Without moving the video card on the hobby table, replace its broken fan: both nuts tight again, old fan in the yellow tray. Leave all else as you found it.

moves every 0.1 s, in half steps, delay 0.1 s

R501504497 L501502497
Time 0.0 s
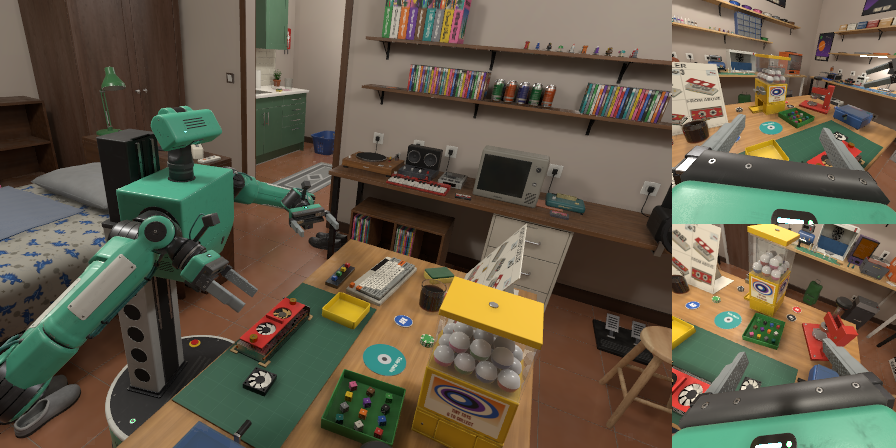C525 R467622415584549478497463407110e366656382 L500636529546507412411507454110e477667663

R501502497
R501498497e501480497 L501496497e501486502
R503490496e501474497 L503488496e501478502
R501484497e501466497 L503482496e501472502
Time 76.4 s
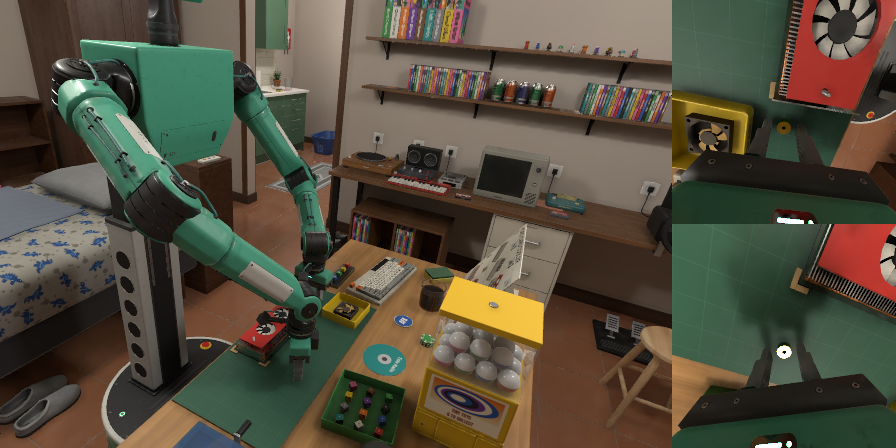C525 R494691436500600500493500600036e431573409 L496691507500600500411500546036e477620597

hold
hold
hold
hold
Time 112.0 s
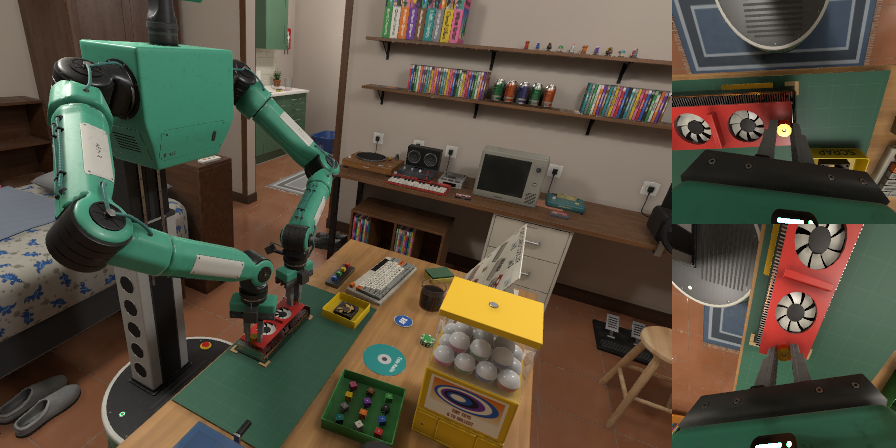C525 R463681453500600500600500490020e407581395 L483682496500600500572500570020e496603586

R499502503500614500500 L499502503502614499500
R499502503500614500500 L499502503502612499500
R501502502502614499500 L499502503502612499500e529456477
R501502502502612499500 L499502503501612497500
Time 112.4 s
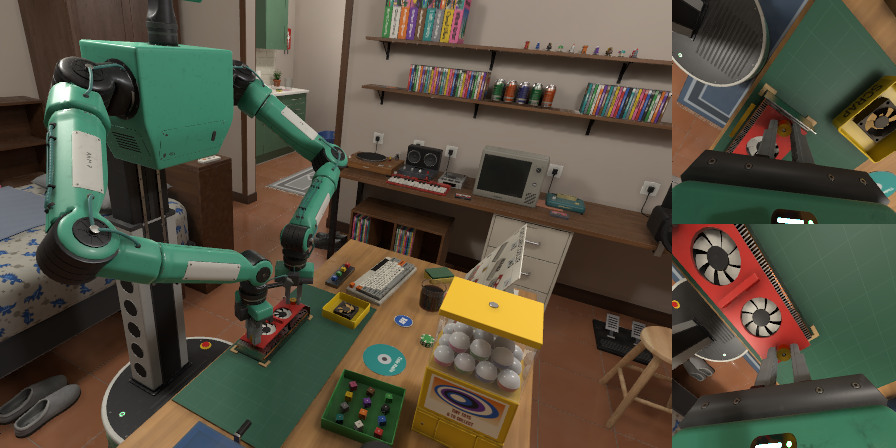C525 R463681453500600500557499418020e400589397 L482682496500600500600500491020e503595582

R501502502500614500500 L499502503501614497500
R501502502500614500500e478526510 L499502503501614497500e522456474
R501502502500612500500 L501502502501612497500
R501502502500614500500 L501502502501614497500
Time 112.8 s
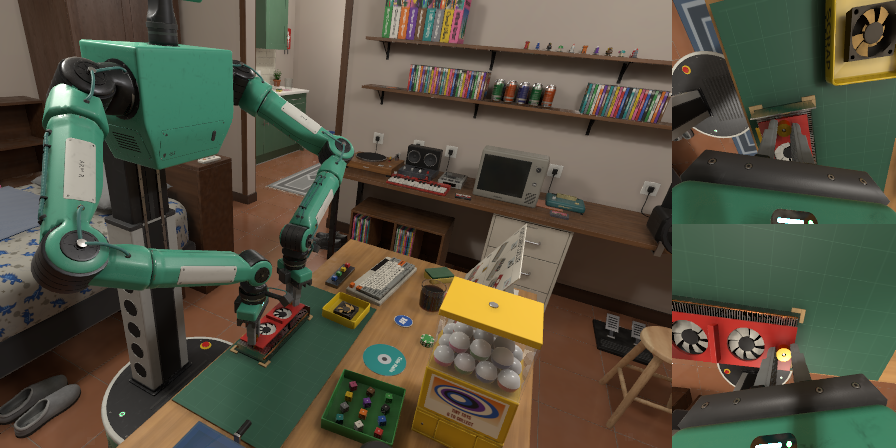C525 R463681453501600500475500403020e394596399 L482682497500600500558500419020e508587577

R501502502500614500500 L501502502499614498500
R501502502502614499500 L501502502499614498500e516456471
R500502500502614499500 L501502502499614498500
R500502500500614500500e478528519 L501502502499614498500
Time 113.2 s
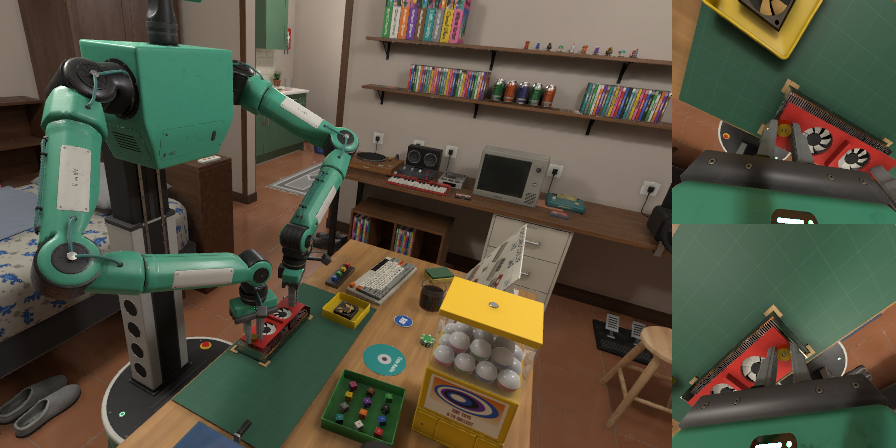C525 R463681453501600500410500456020e388603403 L482682497500600500476500403020e511578571

R500502500500612500500 L500502500499612498500
R500502500500588500500 L500502500499588498500
R499502503500544500500 L498502501500544500500
L498502501500514500500
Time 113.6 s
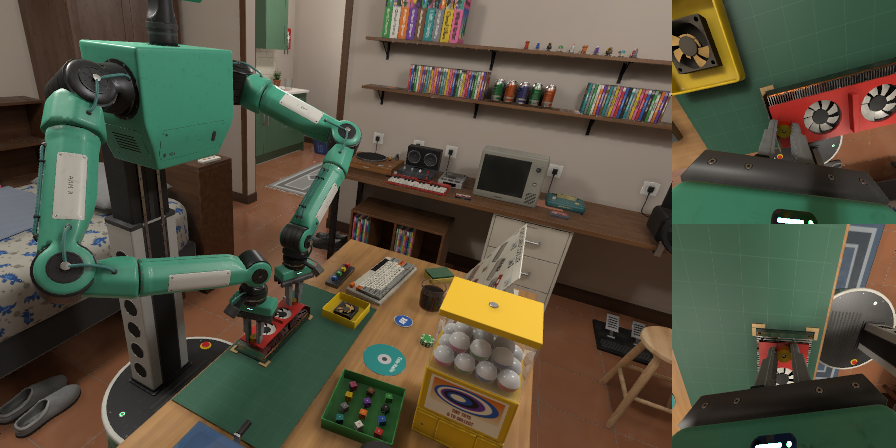C525 R463681453500600500403500524020e383610408 L483682497500600500419500441019e512572565

hold
hold
hold
hold
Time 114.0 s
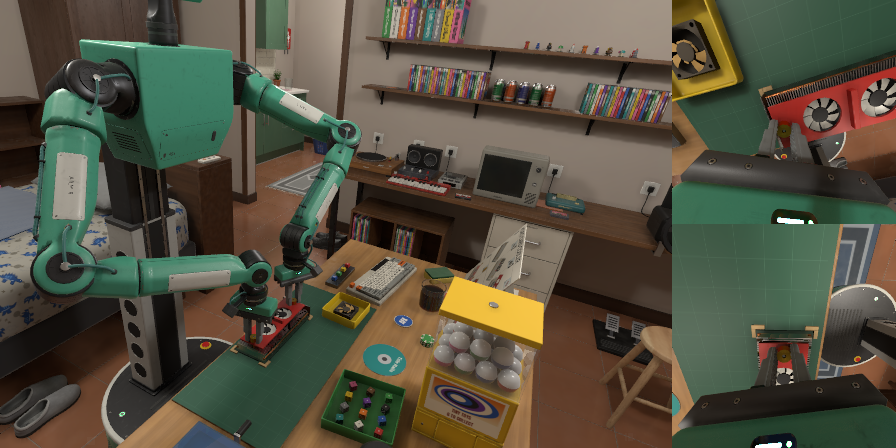C525 R463681453500600499403500526020e383610409 L483682497500600500418500443019e512571565

hold
R500502504502500499540 L498502501500502500540
R500502504502500499540 L498502501500500500540
R499502503500500500538 L498502501500500500540
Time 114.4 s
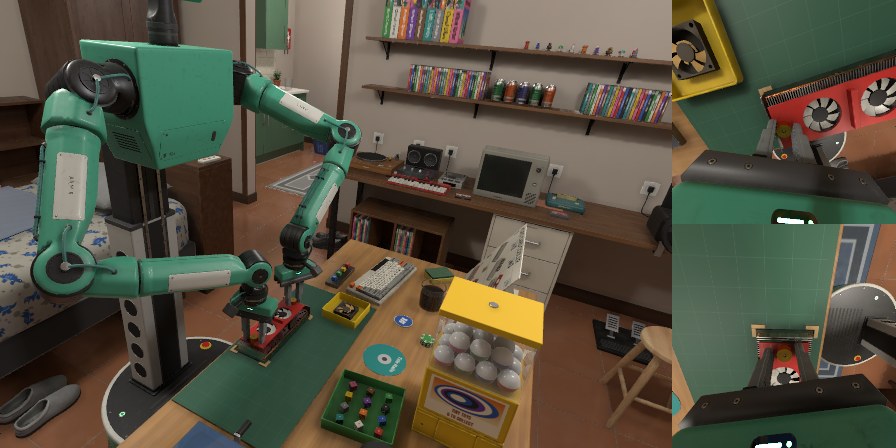C525 R463681453500600500403500526043e383610409 L483682497500600500418500443034e512571565

L501500502500500500525
hold
hold
R498486501 L499486503499500498500
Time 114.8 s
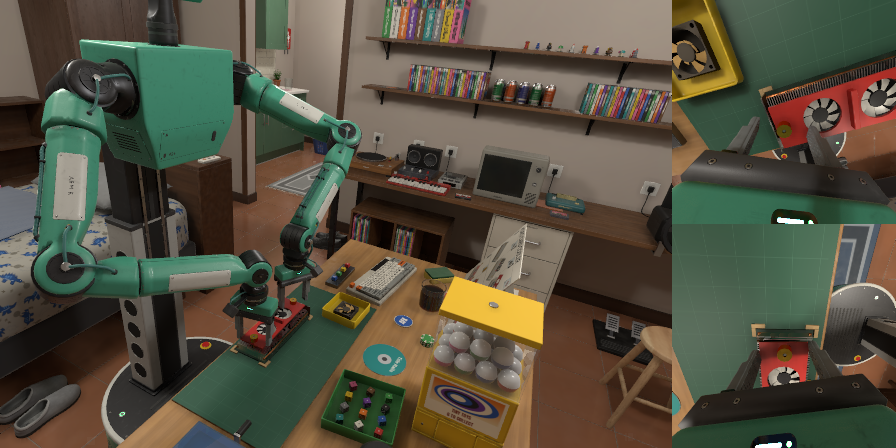C525 R463681453500600500403500526070e383610409 L483682497500600500418500443070e512571565

R497460499 L497458504
R493442492496484493500 L501440511492492493500e521452525
R488436482490456482500 L507436521477480483500e522460557
R481436474485436476500 L511438528467474477500e518474579
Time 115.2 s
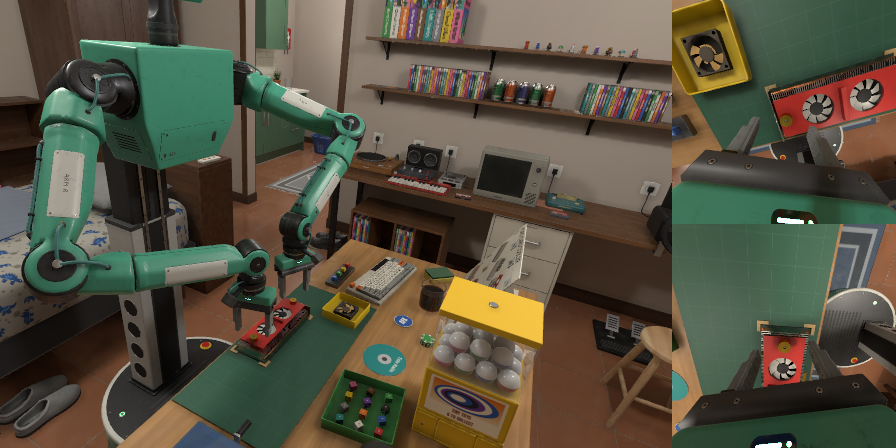C525 R462672451504600498402505517070e382608406 L484672498505600495421501439070e515566567

R478434473482432476500 L513436532464470476500e511488592
R480436472479434477500 L512436530463470479500
R482440471475436479500 L512438530463472482500
R484448475477444483500 L512446526466476484500
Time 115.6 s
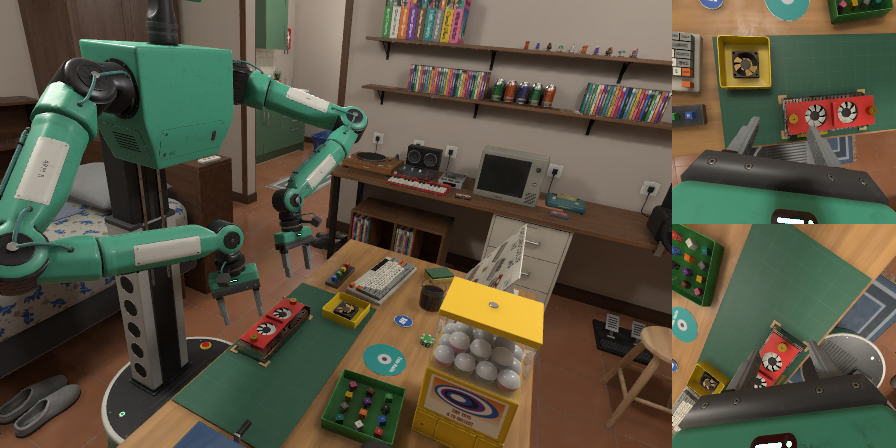C525 R458657445525596490408520465070e373596394 L486658504524593472435494424070e517564586

R488460482482458487500 L509460520473482488500
R492476490489476492500 L505476513483490493500
R495492496495490498500 L501492506492496498500
L501500502
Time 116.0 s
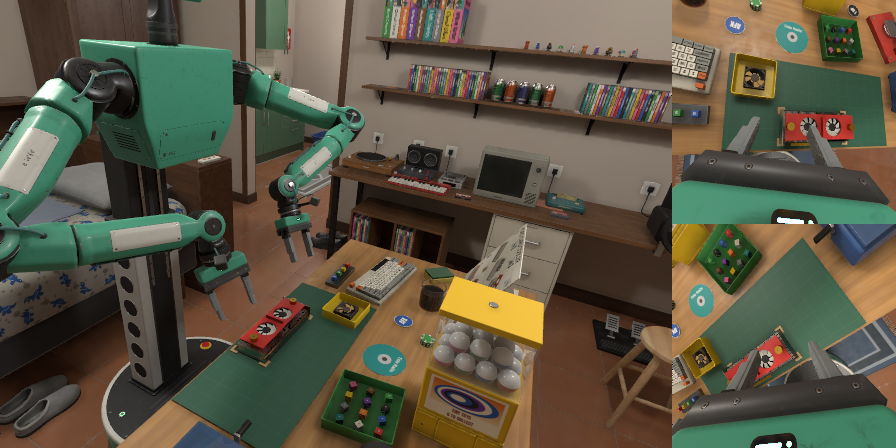C525 R456650442535593487423521439070e367587388 L488649508534585460444484419070e516566601

hold
hold
hold
hold
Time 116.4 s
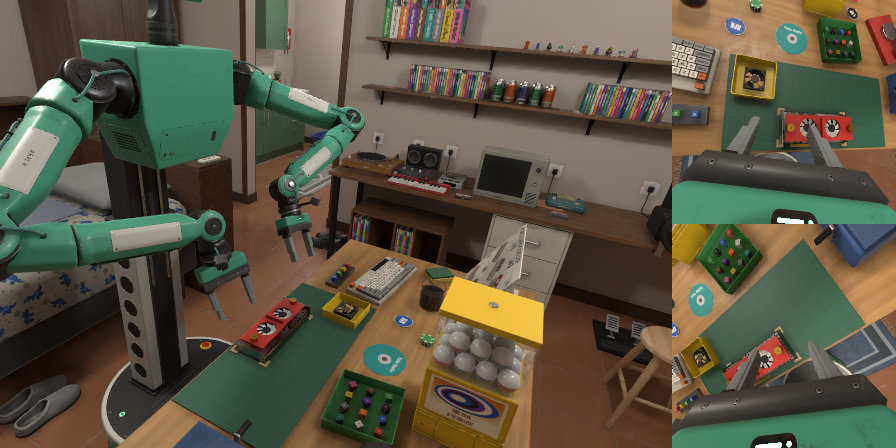C525 R456650441535593487423520439070e367587388 L488650508534585459444484419070e516566602

hold
hold
hold
hold
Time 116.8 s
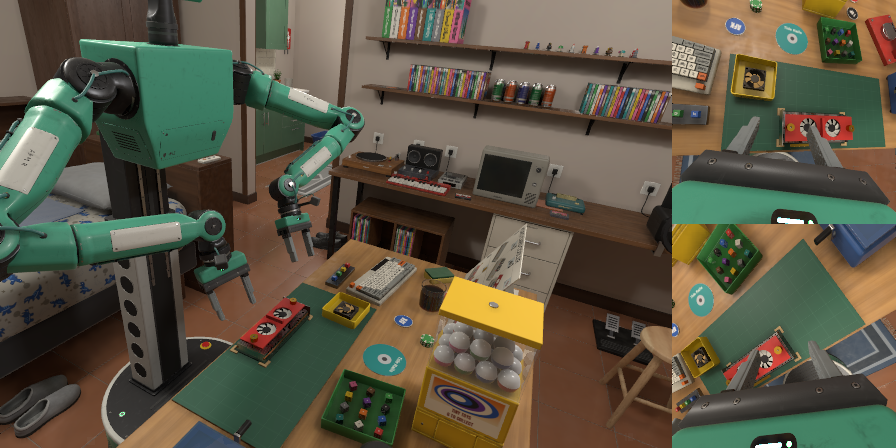C525 R456650441535593487423520439070e367587388 L488650508534585459444484419070e516566602

hold
hold
hold
hold
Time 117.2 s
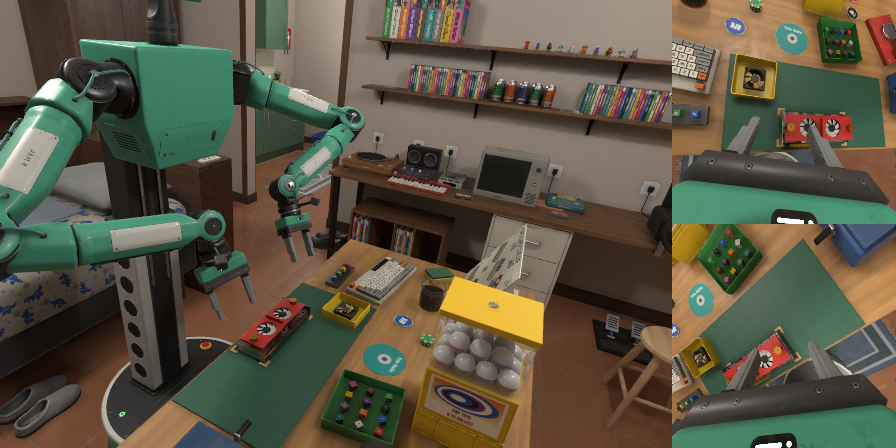C525 R456650441535593487423520439070e367587388 L488650508534585459444484419070e516566602

hold
hold
hold
hold
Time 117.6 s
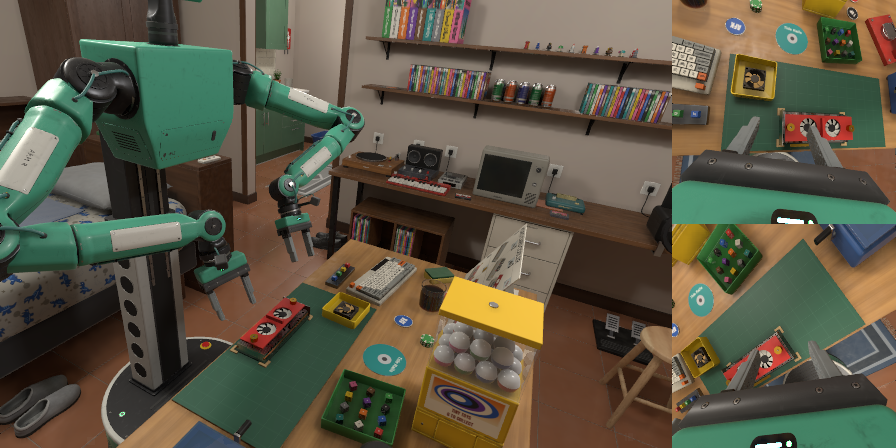C525 R456650441535593487423520439070e367587388 L488650508534585459444484419070e516566601

hold
hold
hold
hold
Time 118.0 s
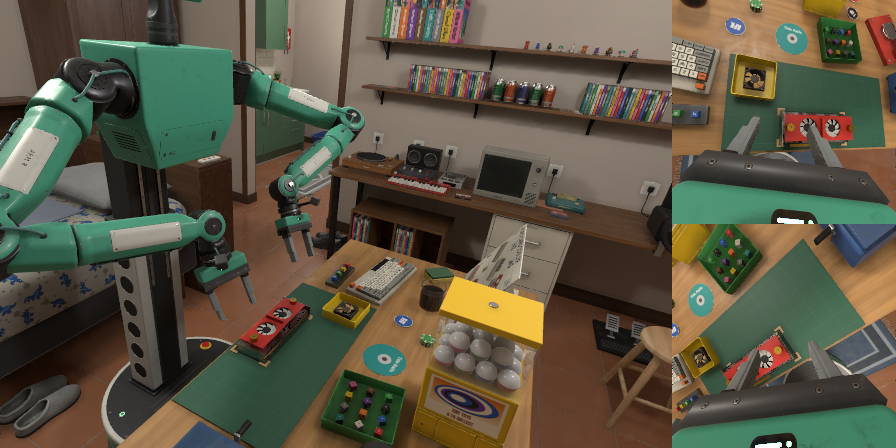C525 R456650441535593487423520439070e367587388 L488650508534585459444484419070e516566601

done
